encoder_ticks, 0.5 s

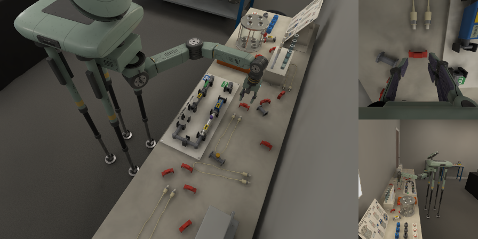R joints -59 94 84 73 88 97 83, 794 241 89, 0 0 -100, -99 12 0, 48. Torso joints 621. Base. Camera 805 -709 1080, -25 53 -81, 91 41 -1
1372,3119,3002,2876,3049,3155,2992,48,621,0,0,2048

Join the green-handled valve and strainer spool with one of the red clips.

1367,3089,3022,2885,3067,3123,2983,8,621,0,0,2048
